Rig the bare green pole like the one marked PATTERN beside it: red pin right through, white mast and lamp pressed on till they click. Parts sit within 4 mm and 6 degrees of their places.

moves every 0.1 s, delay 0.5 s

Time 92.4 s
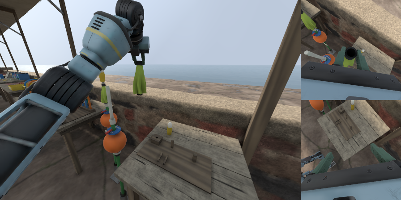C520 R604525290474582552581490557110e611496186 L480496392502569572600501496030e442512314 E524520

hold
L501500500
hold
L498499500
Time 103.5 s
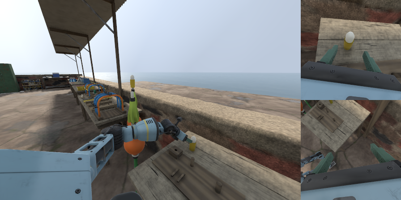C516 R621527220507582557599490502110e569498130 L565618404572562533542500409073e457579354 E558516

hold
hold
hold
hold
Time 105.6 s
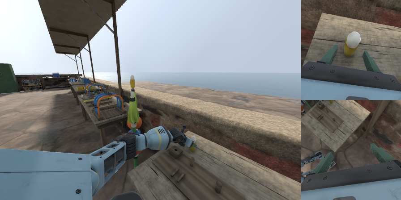C516 R621527220507582557599490502110e569498130 L577630412567561543555500416073e477585348 E558516

hold
hold
L500499500500500500460
L500500500500500500460
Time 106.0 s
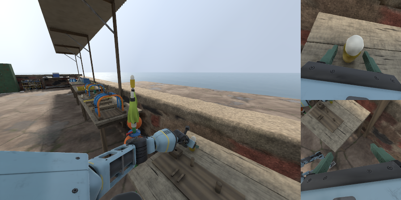C516 R621527220507582557599490502110e569498130 L582635415567560544555500416073e488585344 E558516

L500500500500500500460
L500500500500500500460
L500500500500500500460
L500500500500500500490
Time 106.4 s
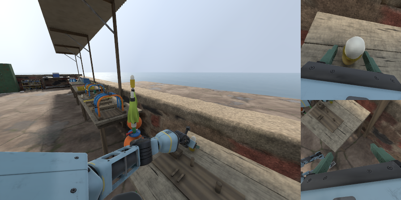C516 R621527220507582557599490502110e569498130 L583635416567560544555500416073e489585343 E558516

L500500500500500500490
L500500500500500500490
hold
hold
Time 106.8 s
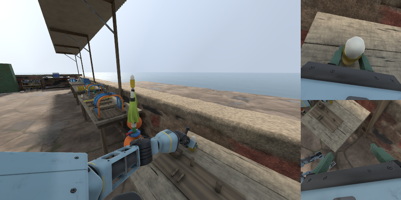C516 R621527220507581557599490502110e569498130 L583635416567560544555500416043e489585343 E558516

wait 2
L500487500
L499473500
L493459499500499500500
L485453497e466481519
L479451496500499500500
L474453494500498500500
L471455493499497500500
L469455493499498500500
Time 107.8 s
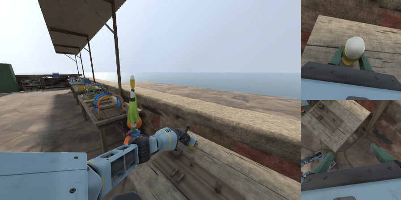C516 R621527220507581557599490502110e569498130 L582625415566561544556500417043e483582347 E558516

L467456493500498500500
L466458493500497500500
L465459492500497500500
L464460492499497500500
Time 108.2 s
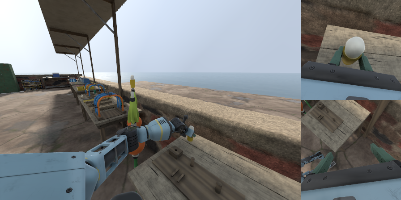C516 R621527220507581557599490502110e569498130 L571605413565561546558500419043e467574354 E558516

L464460492499498500500
L463460492500498500500
L462461492500497500500
L462461492500497500500
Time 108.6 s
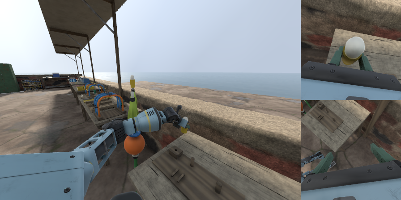C516 R621527220507581558599490502110e569498130 L556586410563561549562500421043e451567356 E558516

L462462492500497501500
L461462492500497500500
L461463492499497500500
L460463492499497500500
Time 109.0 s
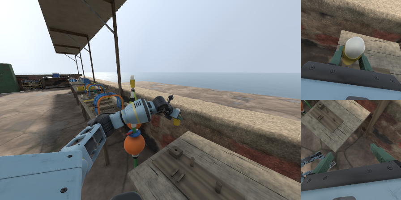C516 R621527220507581558599490502110e569498130 L542571406561561551564500423043e437560356 E558516

L460464491500498500500
L460464491500498500500
L460464492500497500500
L460464492500497500500
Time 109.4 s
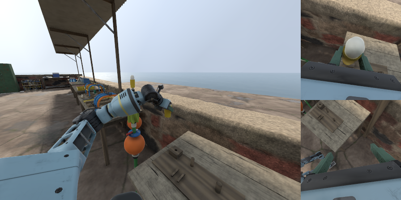C516 R621527220507581558599490502110e569498130 L525555403558561554568500427043e426554353 E558516

L459465491500497500500
L459466492500497500500
L460468492
L463470493500498500500
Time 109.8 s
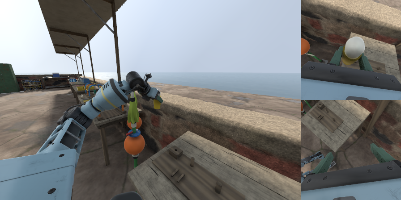C516 R621527220507581558599490502110e569498130 L507539399556561556571500429043e416550348 E558516

L470477494
L479484496
L489492498
hold
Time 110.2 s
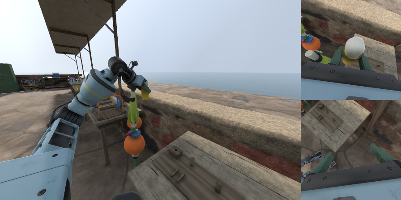C516 R621527220507581558599490502110e569498130 L489524395554561558574500432043e412548346 E558516

hold
hold
hold
L497500513
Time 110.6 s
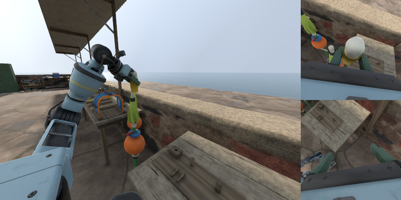C516 R621527220507581557599490502110e569498130 L477515392553560559574500433043e412548346 E558516

L493500526
L491501535
L490503538
L492505532
L494507523501499500500
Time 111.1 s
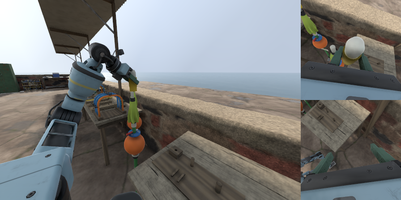C516 R621527220507581557599490502110e569498130 L477515393553561559574500433043e412548346 E558516

L497508511
L498509503
L499510500
L500511499e489502495
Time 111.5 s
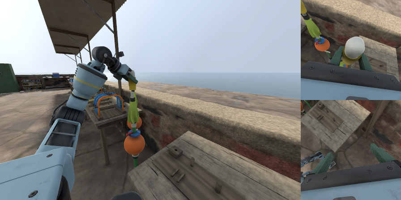C516 R621527220507582557599490502110e569498130 L473516410554561559574499433043e416548348 E558516

L500511499
L500511500
L500514501
L500515502
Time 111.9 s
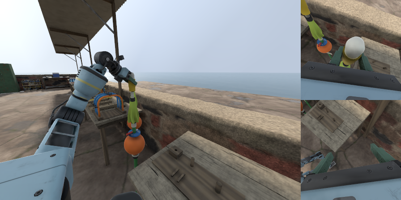C516 R621527220507581557599490502110e569498130 L472520413553560560575500434043e411548345 E558516

L500517504
L502523506
L503524507
hold
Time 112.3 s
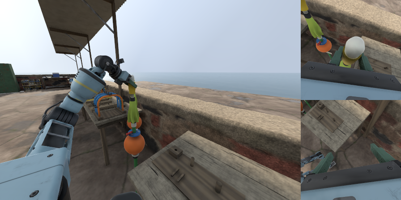C516 R621526220507581558599490502110e569498130 L472525413553560560575500434043e406548342 E558516

L503524508
hold
L503523507
L502518506
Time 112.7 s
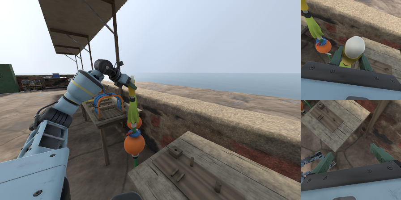C516 R621527220507581558599490502110e569498131 L471525413554556562575500434043e403548341 E558516

L502511504
L502505503
L502500501
L501498499
hold
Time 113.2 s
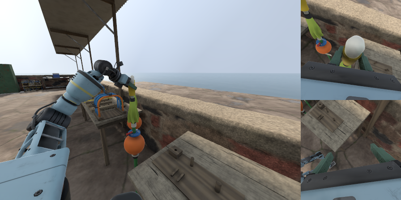C516 R621527220507581558599490502110e569498131 L471525413554557562575500434043e403548341 E558516

hold
L499498498499501501527
hold
L500500499
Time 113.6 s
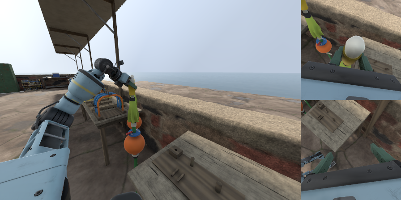C516 R621526220507582557599490502110e569498130 L472525413553559560575500434043e406548342 E558516

hold
L499500499
L492496491
L484492482e488502492
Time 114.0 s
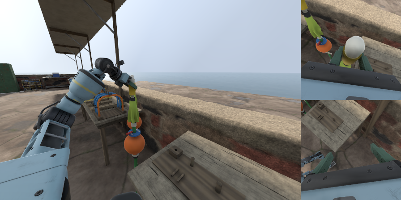C516 R621526220507581558599490502110e569498130 L472525412553560560575500433062e406548342 E558516

L475488473e484502488
L469487466e480502484
L468489464
L470491465
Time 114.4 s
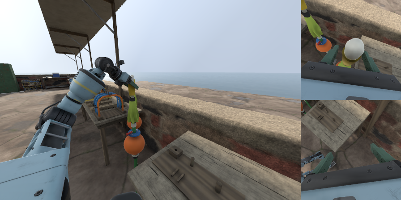C516 R621526220507582557599490502110e569498130 L470524411553560559574500433070e405548342 E558516

L476494472
L483498481
L491500491
hold
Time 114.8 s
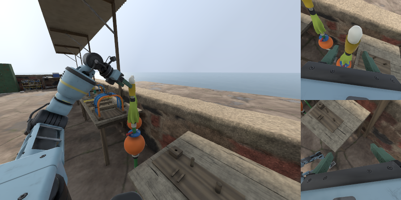C516 R621527220507582557599490502110e569498130 L460520399553560560575500433070e397550335 E558516

hold
hold
hold
hold
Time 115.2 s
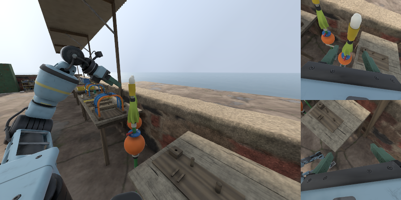C516 R621527220507581558599490502110e569498130 L451518389553560560575500433070e392551330 E558516

hold
hold
hold
hold
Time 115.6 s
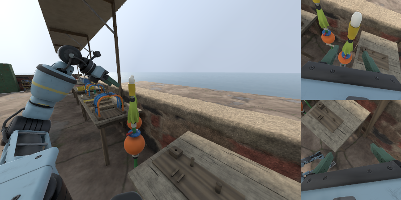C516 R621527220507581557599490502110e569498130 L450518388553560559574500433070e392550330 E558516

hold
hold
hold
hold
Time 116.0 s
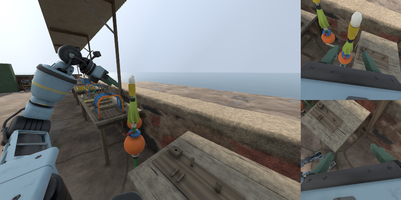C516 R621527220507581557599490502110e569498130 L450518388553560559574500433070e392550330 E558516

hold
hold
hold
hold
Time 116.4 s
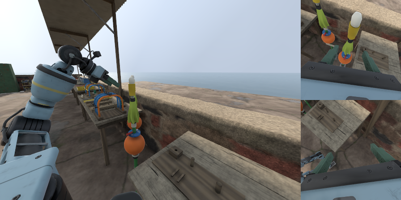C516 R621527220507581557599490502110e569498130 L450518388553560559574500433070e392550330 E558516

done
